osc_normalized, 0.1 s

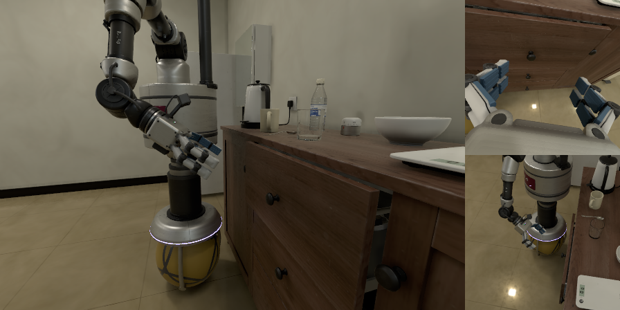R 354 426 200, -40 71 -57, 87 49 0, 120. Camera 752 692 321, -86 -47 -21, -48 88 -1

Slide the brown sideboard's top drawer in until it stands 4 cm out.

done
